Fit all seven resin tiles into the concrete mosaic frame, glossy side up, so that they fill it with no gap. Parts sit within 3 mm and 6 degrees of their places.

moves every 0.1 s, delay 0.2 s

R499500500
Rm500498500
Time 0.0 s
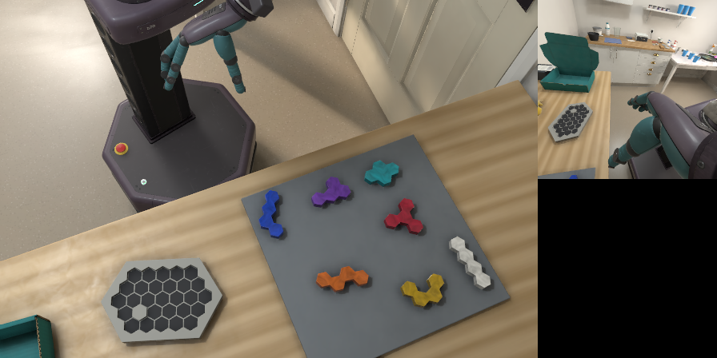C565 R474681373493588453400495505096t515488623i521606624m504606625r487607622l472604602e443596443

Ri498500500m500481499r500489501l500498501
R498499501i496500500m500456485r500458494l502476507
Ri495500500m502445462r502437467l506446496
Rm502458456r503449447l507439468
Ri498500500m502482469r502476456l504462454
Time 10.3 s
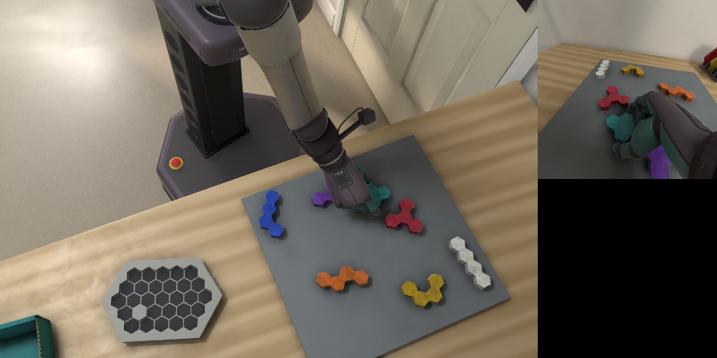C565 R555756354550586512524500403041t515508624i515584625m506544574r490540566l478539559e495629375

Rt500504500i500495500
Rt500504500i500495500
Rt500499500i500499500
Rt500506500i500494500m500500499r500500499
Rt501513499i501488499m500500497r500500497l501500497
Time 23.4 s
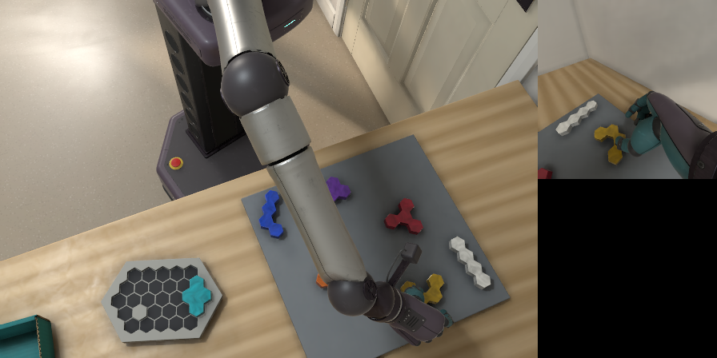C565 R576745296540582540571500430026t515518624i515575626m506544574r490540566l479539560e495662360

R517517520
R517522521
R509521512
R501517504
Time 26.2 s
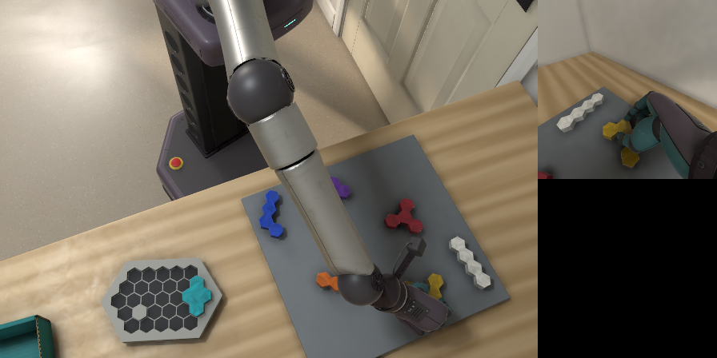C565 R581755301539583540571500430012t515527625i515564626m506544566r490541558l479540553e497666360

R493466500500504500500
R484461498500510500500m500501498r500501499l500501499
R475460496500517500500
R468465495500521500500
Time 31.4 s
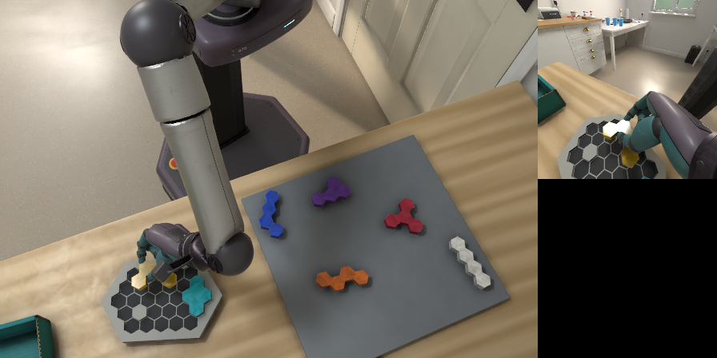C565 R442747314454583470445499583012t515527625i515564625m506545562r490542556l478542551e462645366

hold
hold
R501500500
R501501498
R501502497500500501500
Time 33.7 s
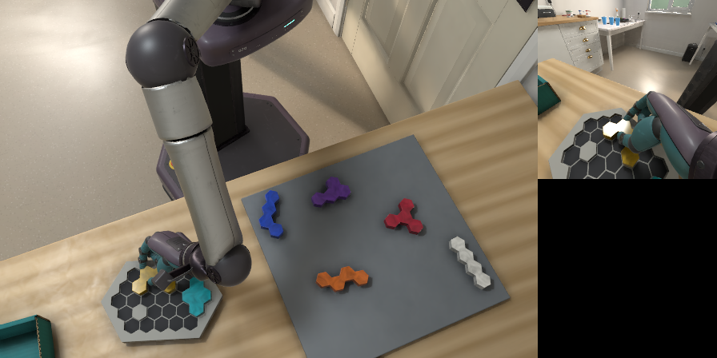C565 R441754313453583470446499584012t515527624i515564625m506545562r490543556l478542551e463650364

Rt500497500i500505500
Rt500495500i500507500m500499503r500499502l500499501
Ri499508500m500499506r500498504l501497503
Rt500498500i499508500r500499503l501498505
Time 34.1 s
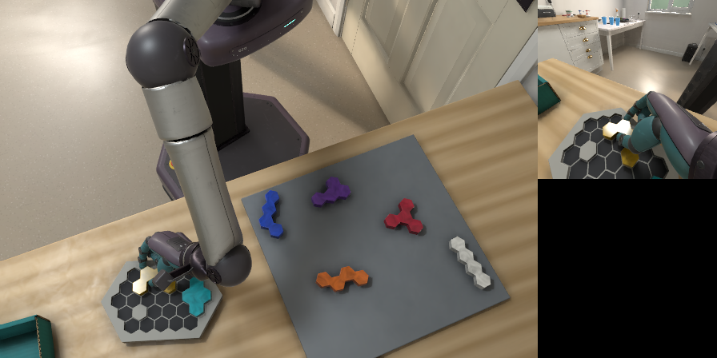C565 R442754313453583470446499584017t515524625i516566625m506545562r490543556l478542551e463650364

Rm500500506r500499506
R500494501t500501500m500500506l500500502
R500484501r500499505l500501503
R504475503500498500500t500488500i500513500m500500503r500500502
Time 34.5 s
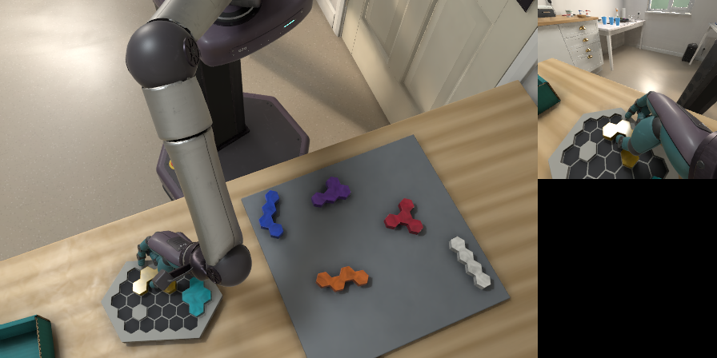C565 R442754313453583470446499584022t515521625i515573625m506544570r490541562l479539555e463650364

R511471507500495500500t500476500i500522500r500500502l500500503e499475511
R524473515500490500500t500474500i500523500
R538474523500484499500t500481499m500500501
R548477529501479499500t500490499i500508499
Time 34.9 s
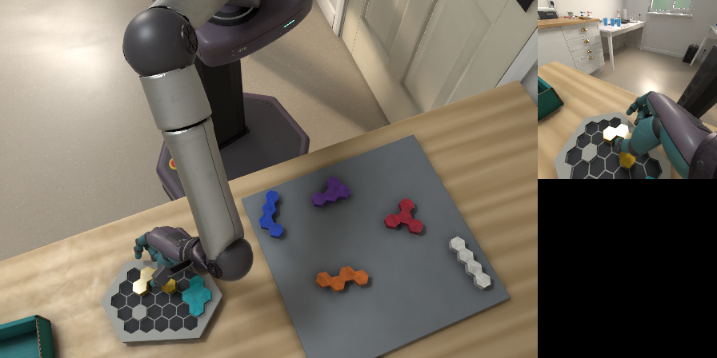C565 R444746314454583469443499582047t515506625i515591626m506544574r490540565l478540558e463642367

R553479532501477499500l501500501
R554483533501477500500
R554485532500478499500
R554488532501477499500
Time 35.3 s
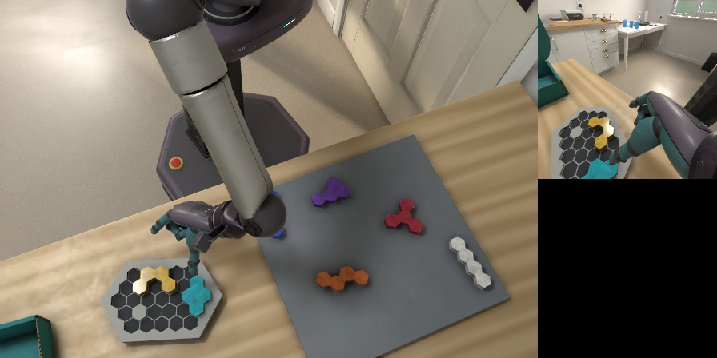C565 R461738323464584459424499565067t515491624i515603625m506544574r490540566l478539559e469629374

R553489532501477499500
R553491532501477500500e519485512
R553493531501477500500
R553495531501477499500
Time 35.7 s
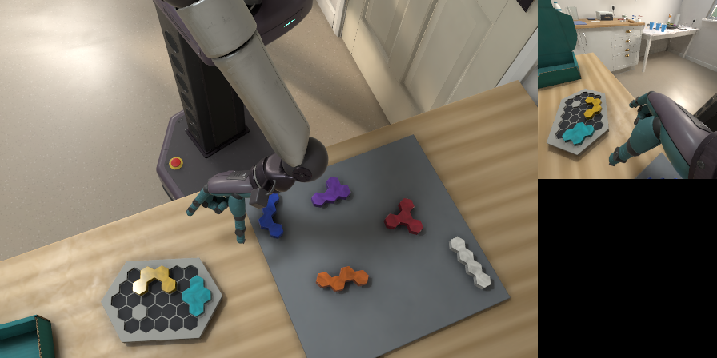C565 R480734334477584451409499541067t515491624i515603625m506544574r490540566l479539560e477621380

R553496531501477499500
R553498531501477499500
R553500531501477500500
R553504530501477500500e526505500
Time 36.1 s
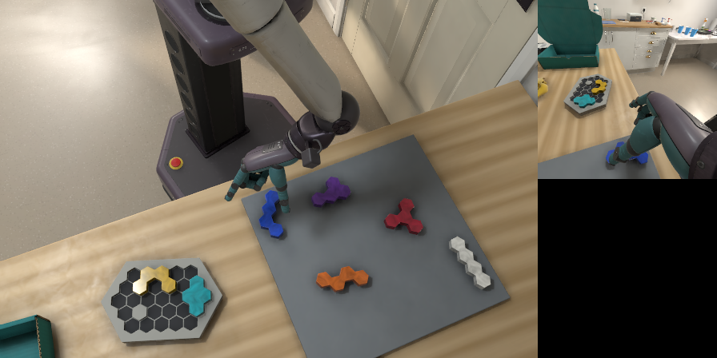C565 R500732344492585448401500514067t515491624i515603625m506544574r490540566l479539560e485618383

R552509530501477500500e528509496
R550515529501478499500
R545522526501480499500
R535526520501485499500
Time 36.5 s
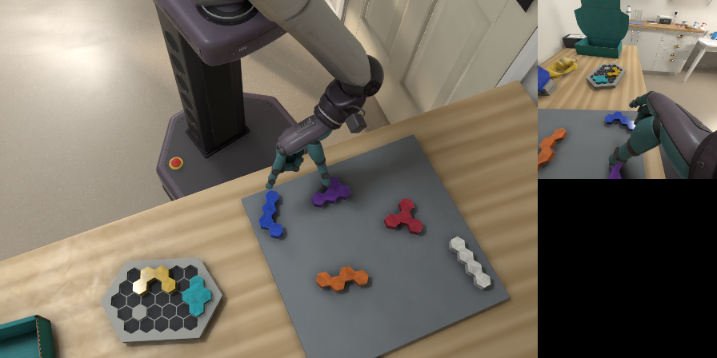C565 R520734355507585448401499486067t515491624i515603625m506544574r490540566l479539560e495621382

R521527513500490500500
R510521507500495500500
R503512503
hold
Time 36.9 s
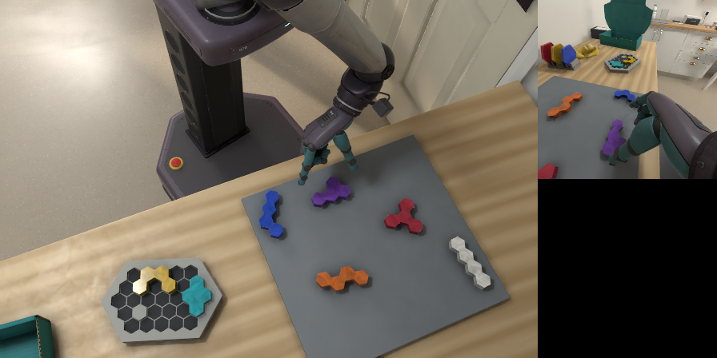C565 R532743361516586451405500469067t515491624i515603625m506544574r490540566l479539560e505629379

hold
hold
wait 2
R498499500
hold
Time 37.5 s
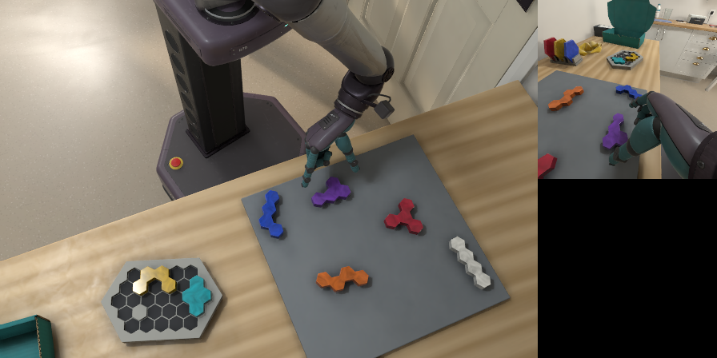C565 R532745362516586451405500468067t515491624i515603625m506544574r490540566l479539560e506630378

hold
R499500500
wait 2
R502509489
R504517479
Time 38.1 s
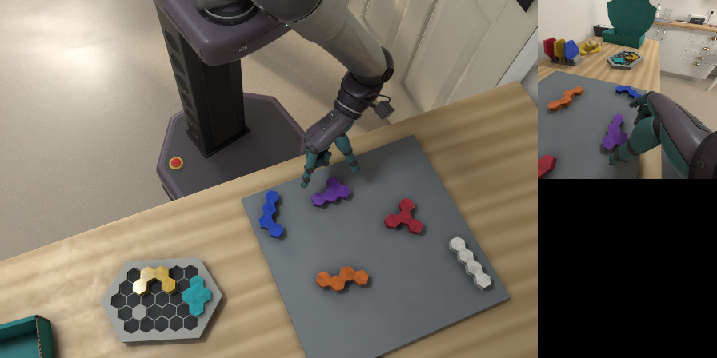C565 R532745361516586451405500468067t515491624i515603625m506544574r490540566l479539560e506630378

R504523480500500499500
R502521489
R500516498
R499511500
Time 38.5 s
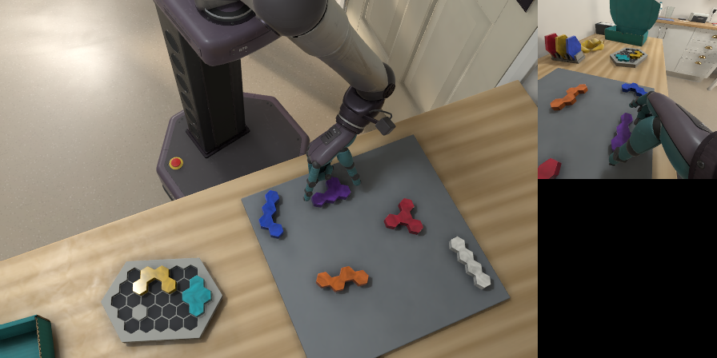C565 R534752355517586451405500468067t515491624i515603625m506544574r490540566l479539560e508635375

R499506501
hold
R499501501
Rt500506500i500494501
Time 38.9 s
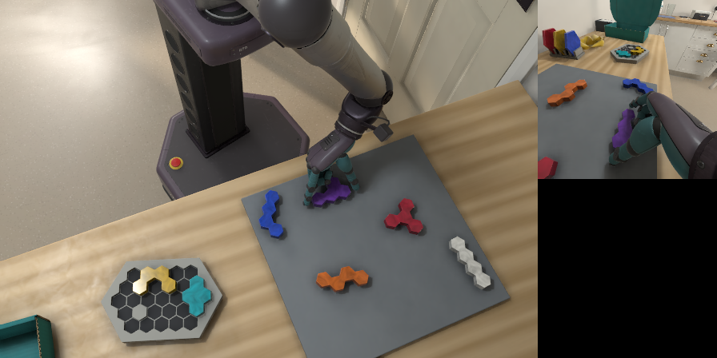C565 R534755356517586451405501468067t515491624i515603625m506544574r490540566l479539560e509638374

hold
R499499500t500505500i500494500
Rt500505500i500496500e498502498
Rt500506500i500496500
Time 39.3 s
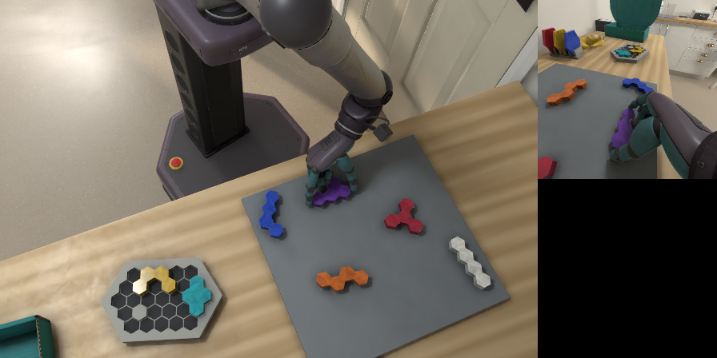C565 R534755356517586451405501468058t515497624i515597626m506544574r490540566l479539560e509638374

Ri500495500
Ri500495501
Rt501510501i501489501m500500497r500500498l500500498
Rt501518501i501482501r500500497
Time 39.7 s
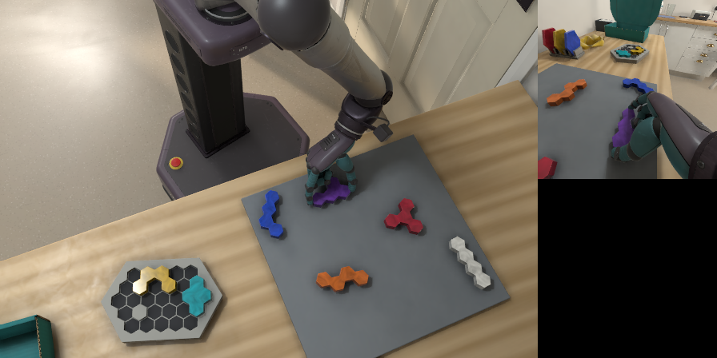C565 R534755355517586451405501468055t515499624i515594625m506544574r490540566l479539560e509638373

Rt501519501i501481501m500500497l501500497
Rt501520500i501480500m500500497r500500497
Rt500520500m500500497r500500497l501501498
Rm500500497l500500498
Rm500500497r500500497l500500498
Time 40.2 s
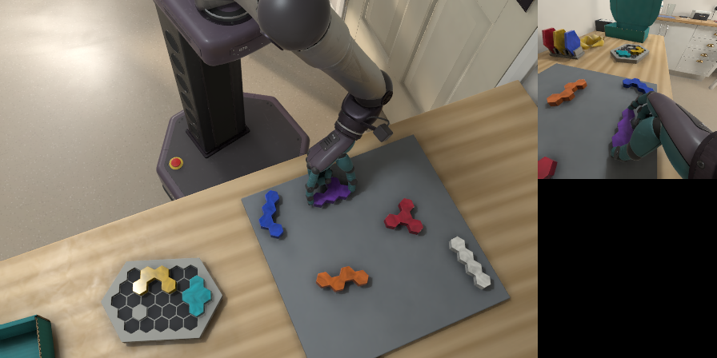C565 R534755355517586451405501468053t515500624i515593625m506544570r490540562l479539557e508638373

hold
Rt501520500m500500497r500501497l500501498
R499498500
R499492500m500500497r500501498l500501498
R498484500
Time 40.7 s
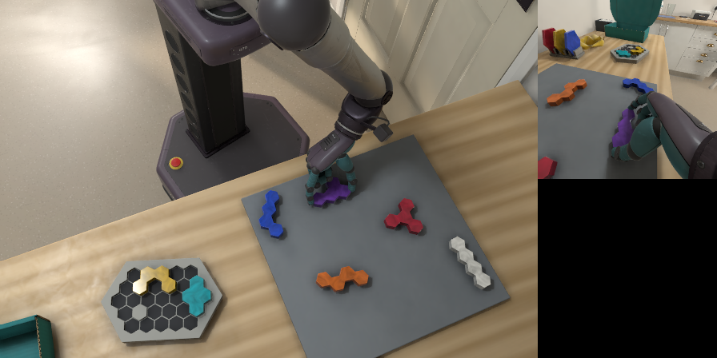C565 R534755355517586451405501468053t515500624i515593625m506544565r490541558l478541553e508638373

R496475499500499500500
R491469496500498500500m500501499r500501499l500501499
R478466488500494500500
R465465479500490500500
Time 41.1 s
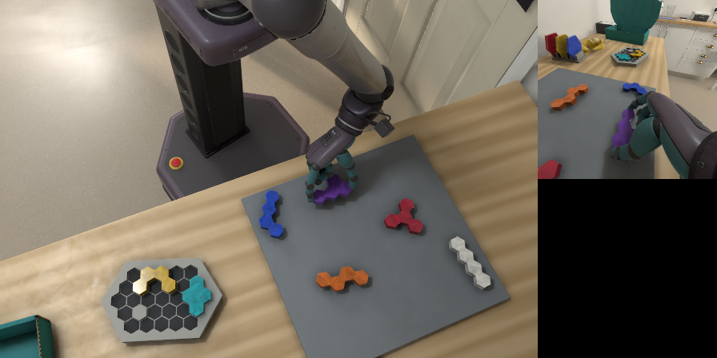C565 R533748355517586452406501467053t515500624i515593625m506544563r490541557l478541552e505632376

R453470471500487500500r499501499e446462522
R448476468500486500500e445467523
R445484467500485500500e447474523
R444488466499484500500e452479523
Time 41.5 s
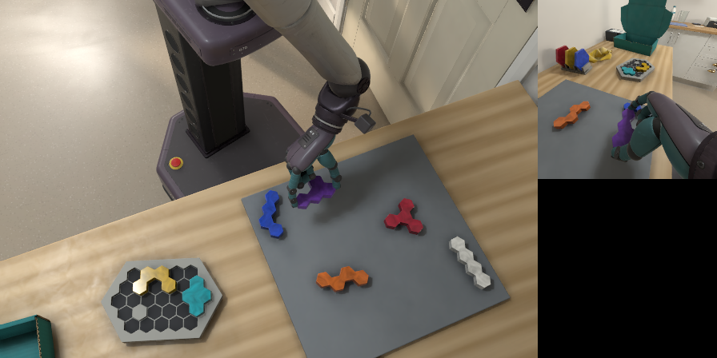C565 R519737346524586454411501455054t515500624i515593625m506545563r490542556l478542551e487618383

R443492466499484500500e454485520
R443495466500484501500e455490517
R443498466500484501500
R443501466500484500500
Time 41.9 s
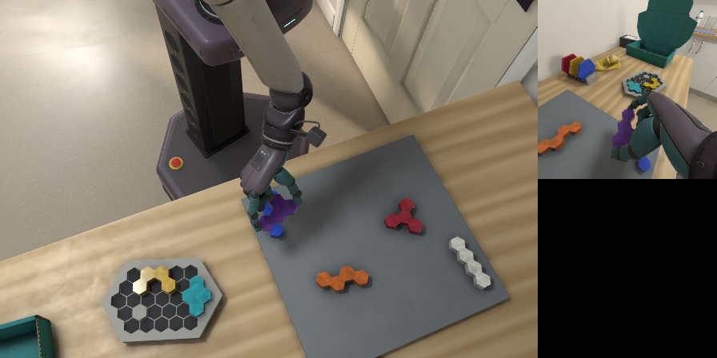C565 R500734334532586460421501438054t515500624i515593625m506545563r489543556l478542551e471612391

R443504466499485500500
R444506466500485500500
R444510466500485500500
R446513466500485500500
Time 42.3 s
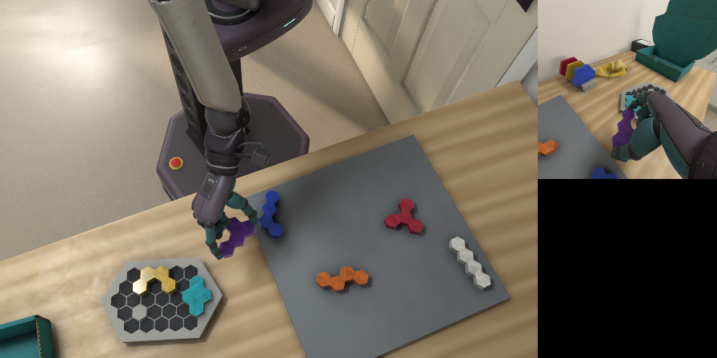C565 R480736322539586467435500424054t515500624i515593625m506545563r489543556l478542551e454614394

R449517469499486500500
R456520472499488500500
R468521480499491500500
R481520487
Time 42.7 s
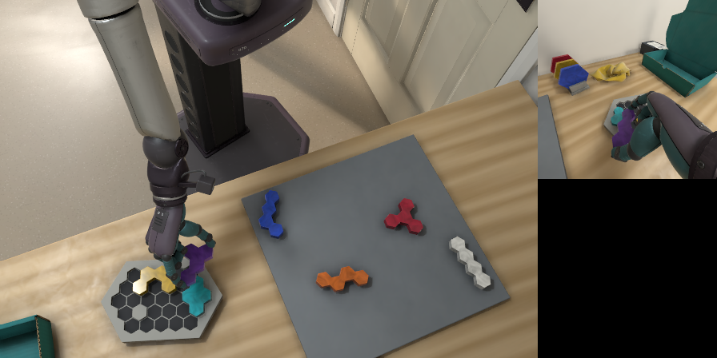C565 R463741311544586475449501414054t515500624i515593625m506545563r489543556l478542551e434625395

R491514494499498500500
hold
hold
hold
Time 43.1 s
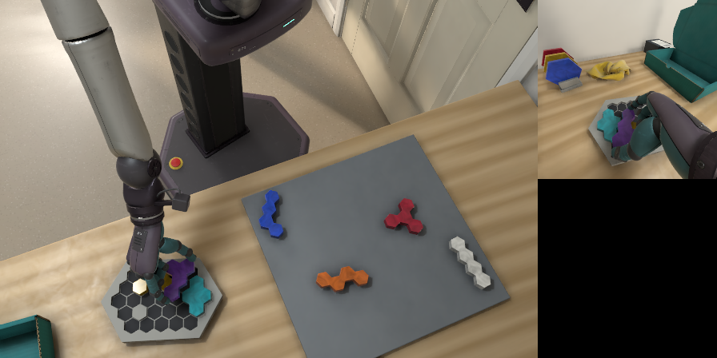C565 R457747308545586476453500412054t515500624i515593625m506545563r489543556l478542551e426633394

hold
hold
R502499502t502520500
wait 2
R501499501
hold
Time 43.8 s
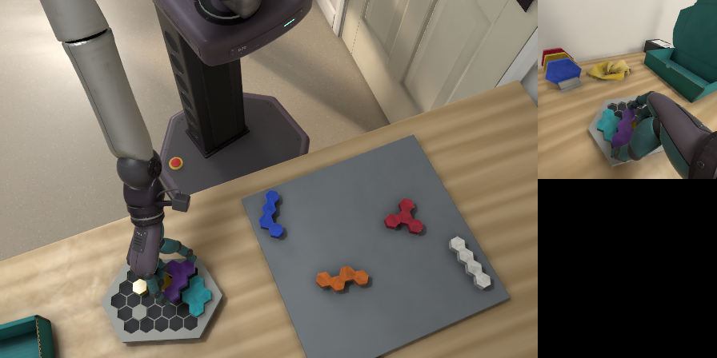C565 R458747308545586476453500412054t516500624i515593625m506545563r489543556l478542551e426633394

hold
R501500501
R502502500500499499500
R502504500
R501505500
R501505501
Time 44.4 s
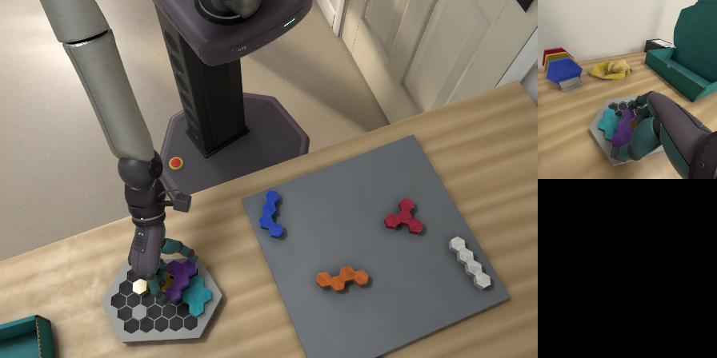C565 R458748308546586477454501411054t516500624i515593625m506545563r489543556l478542551e426634394

R501506501
R501506501
R500506500
R500505500
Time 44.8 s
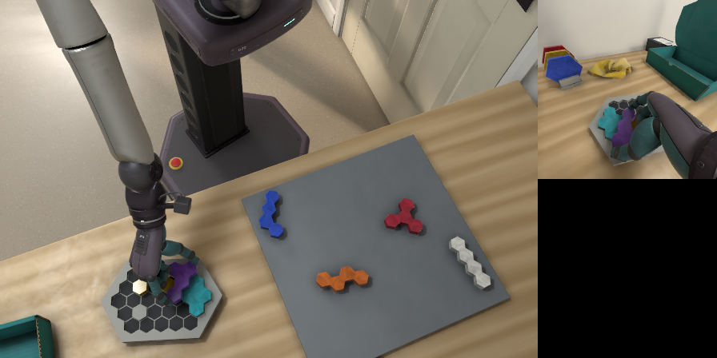C565 R458750308546586477454501411054t516500624i515593625m506545563r489543556l478542551e425636393

R500505500
R501505500
R501504501
R501503501
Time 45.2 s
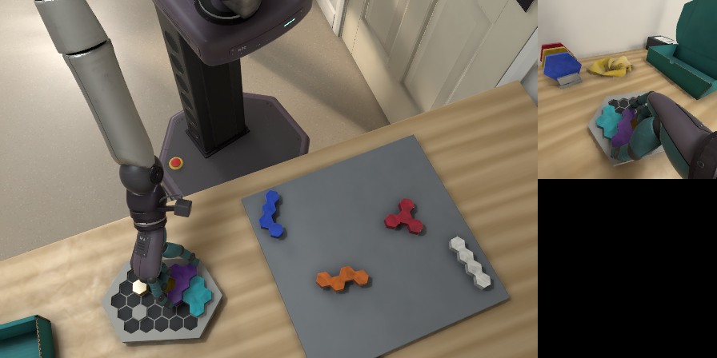C565 R458752307546586477454501411054t516500624i515593625m506545563r489543556l478542551e424638392

hold
hold
hold
Rt500510501i501490501
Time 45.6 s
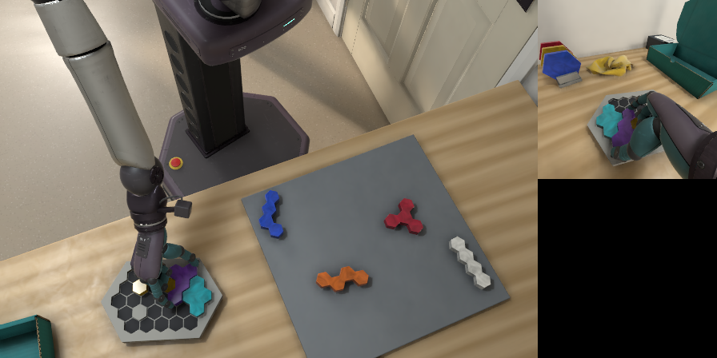C565 R458753307546586477454501411054t516500624i515593625m506545563r489543556l478542551e424638391

Rt499500500i500499500
Rt500498500i500502500
Rt500496500i500504500
Rt500494500i500506500m500499503r500499502l500499501
Rt500496500i500504500m500499507r501497503l501497503
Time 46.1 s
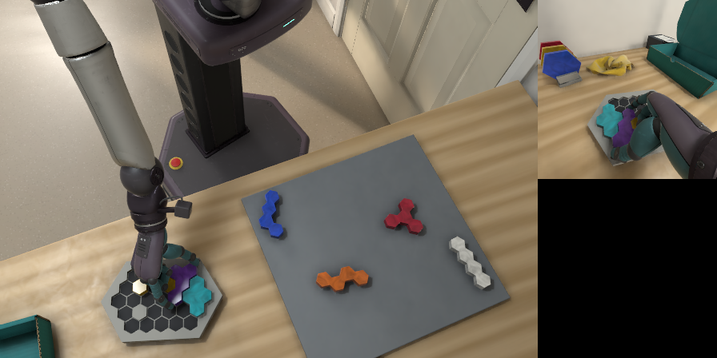C565 R459753307546586477454501411058t516498624i515596625m506545563r489543556l478542551e424639391

Rm500498507r500498506l500499503
Rm500499507r500499504l501499505
R500493501i500499500m500500505r500500503l501499504
R500483501r500500502l501499504
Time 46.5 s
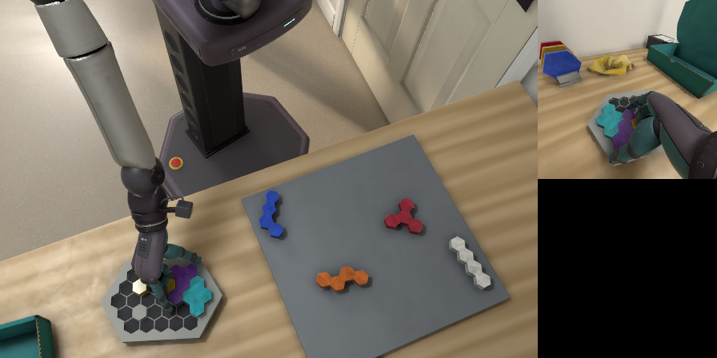C565 R459753307546586477454501411063t515494624i515600625m506543570r490540561l478540555e424639391

R494477505r500500502
R483478511m500500501r500500502l500500502
R478484513r500500502
R484491510r500500502
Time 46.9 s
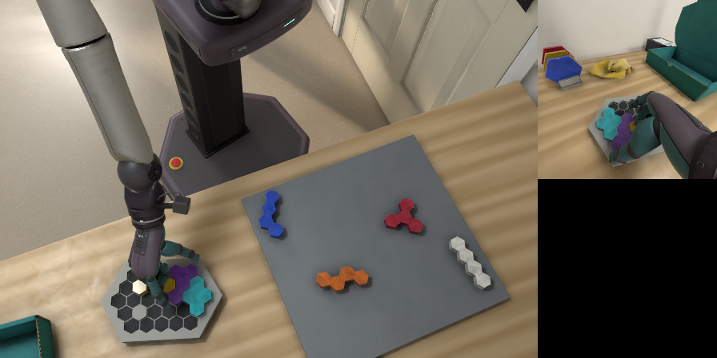C565 R456747308546586477454501411062t515494624i515599625m506543574r490540564l479539559e424634395

R494497505500499500500
hold
R501500500
hold
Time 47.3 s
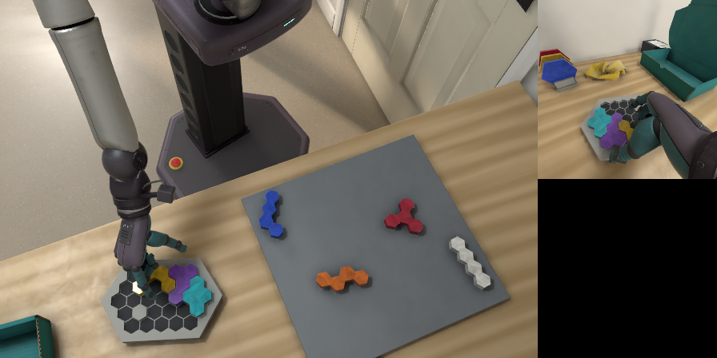C565 R452745311546586477454501411062t515494624i515599625m506543574r490540566l478539560e421633400

R505497501500503500500t500506500i500494500
R514493502500506500500e521485491
R526487503500511500500i500494500e540474484
R536483504500517500500t499505500i500495500
R543480504500521500500t499503500i500497500
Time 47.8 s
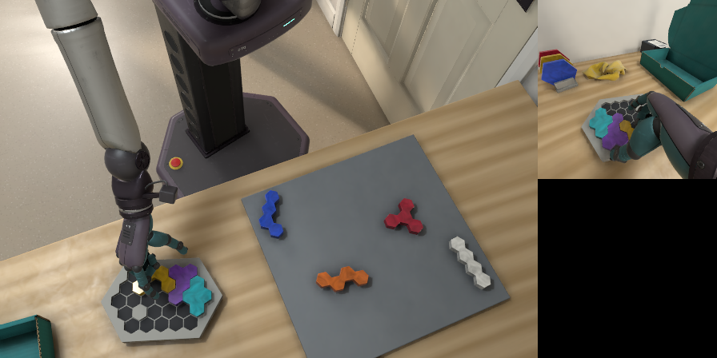C565 R455744311545586475451501413054t516499624i515593625m506543574r490540566l478539560e427629397

R546480505500522500500t500509501i500491501m500500499r500500499l500500499
R547480505499522500500t500503500i500496500m499500500r500501500l501500500
R547481505499522500500t500508500i500491500m500500498r500501499l501500499
R547482505499523500500t500498500i500504500m500500501r500500501l500500501e566484498
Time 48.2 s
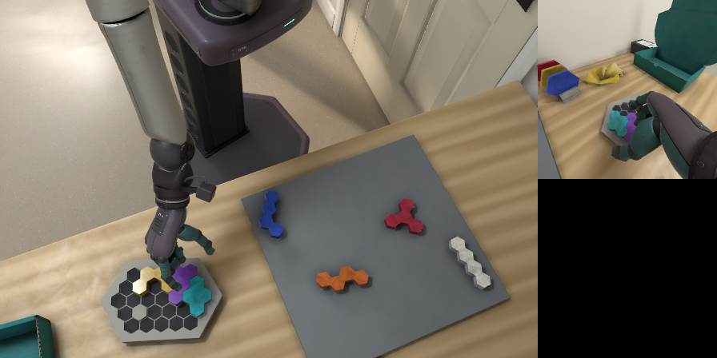C565 R469738311538585465431501427044t515505625i515586626m506543574r490540565l478539559e454617390

R547483505500523500500i500505500e557490500
R547485505500523500500t500496500m500500501
R548486505500522500500
R548488505500522500500
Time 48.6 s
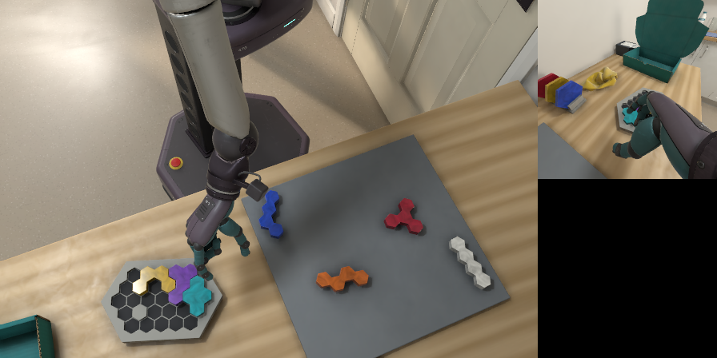C565 R485731312527585454414500449045t515505625i515588626m506543574r490540566l478539560e474613390

R548490505500522500500
R548493504500522500500
R548495504500522500500
R548498504500522500500
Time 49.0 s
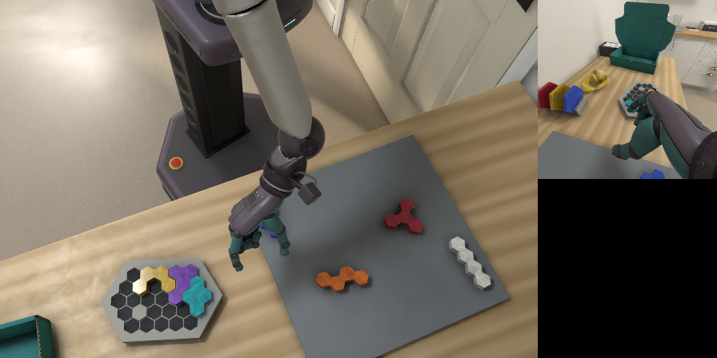C565 R501727313514584448403500474047t515504625i515589626m506543574r490540566l478539560e487615387

R547501504500523500500
R547508503499523500500
R546517503499522500500
R542527503499520500500
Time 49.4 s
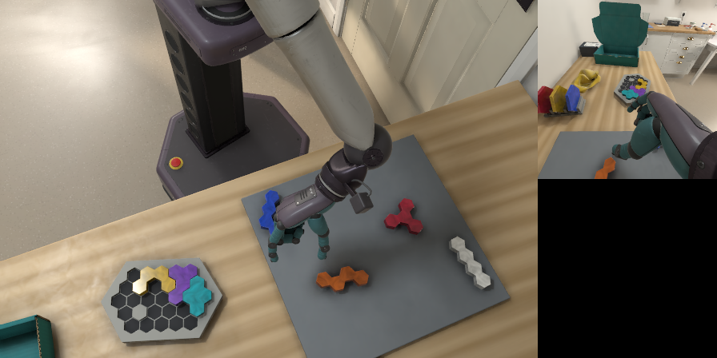C565 R518727314499584446400500501047t515504625i515589626m506543574r490540566l478539560e499624381

R533537503500516500500
R522539502500511500500
R511535501
R504524500
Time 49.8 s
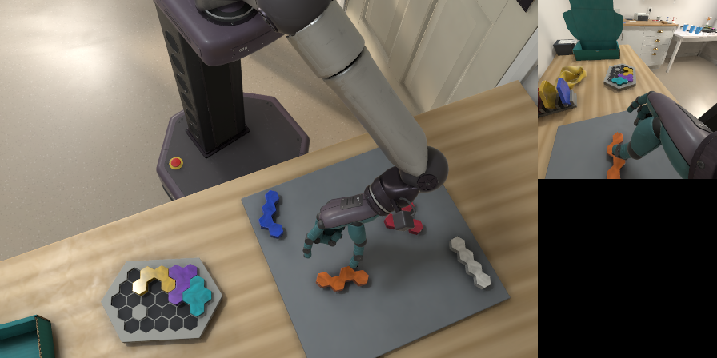C565 R532737315487584448403500524047t515504625i515589626m506543574r490540566l478539560e512640374

R500513500
R499504500
hold
hold
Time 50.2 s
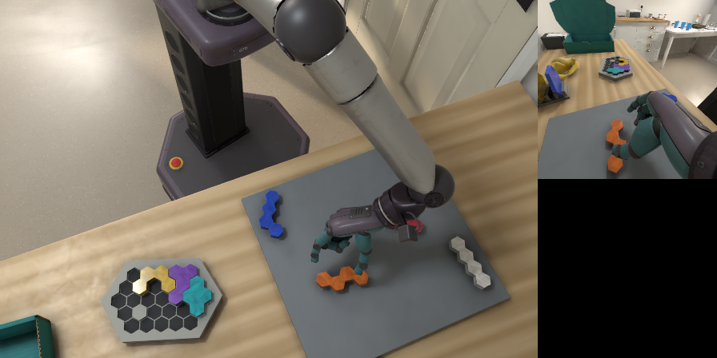C565 R533745315485584448404500527047t515504625i515589626m506543574r490540566l478539560e514645372

hold
hold
R498499500
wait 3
R499500501
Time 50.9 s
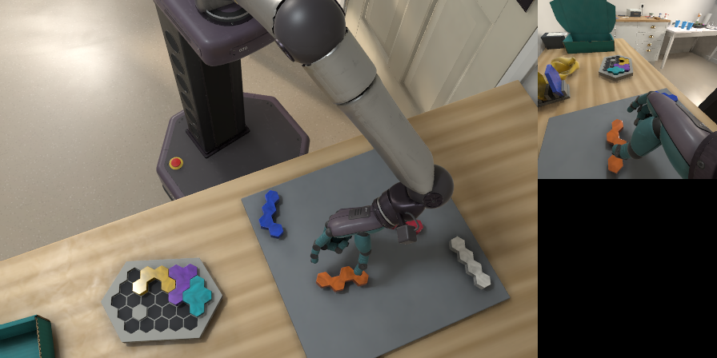C565 R533745315485584448404500527047t515504625i515589626m506543574r490540566l478539560e514645372

hold
R498501499
R496510491499501500500
R493519482
R494524484
R496521491
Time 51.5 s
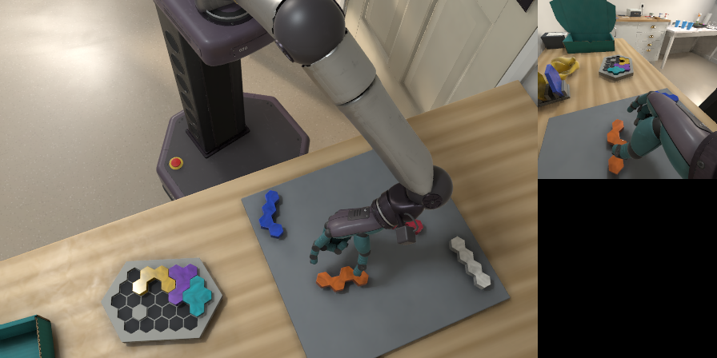C565 R533747313485584447404500528047t515504625i515589626m506543574r490540566l478539560e515648371

R498516498
R499512500
hold
hold
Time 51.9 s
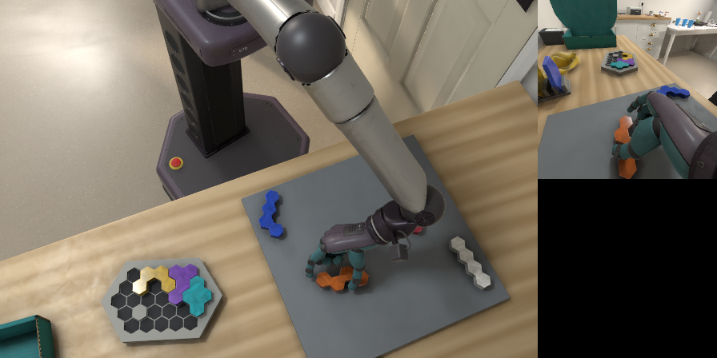C565 R531754310484584447404500528047t515504625i515589626m506543574r490540566l478539560e515653369

hold
Rt500503500i500496500
hold
Rt500503500i500496500
Rt500503500i500496500
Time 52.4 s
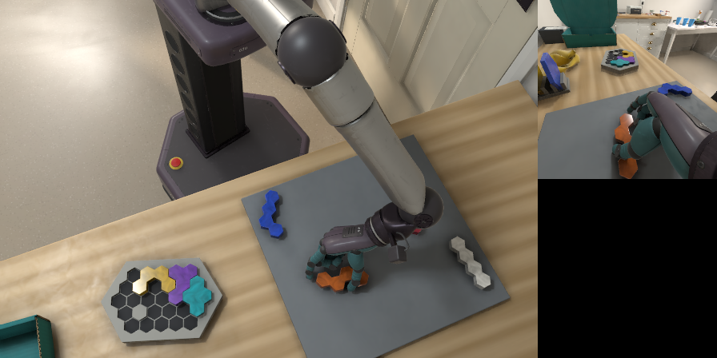C565 R531756309485583447404500528043t515507625i515586626m506543574r490540566l478539560e516654369

Rt500503500i500495500
Rt500503500
Rt500503500i500495500
Rt500503500i500495500
Rt500503500i500495500
Rt500502500i500497500l501500499
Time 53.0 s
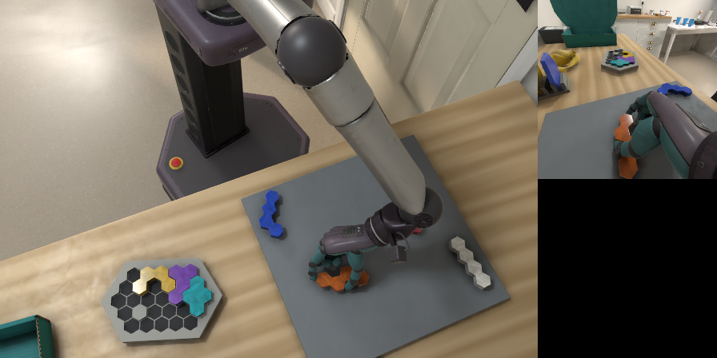C565 R531756309485584447404500528035t515511625i515578626m506543574r490540566l479539560e516654369

Rt501509499i501491499m500500498r500500498l501500498
Rt501515498i502485497m500500497r500500497l501500497
Rt501517498i502483497m500500497
Rt501519498i502481497m500500497r500500497l501500497
Ri501482497m500500497r500500497
Rm500500497l501500498
Rm500500497r500500497l500500498
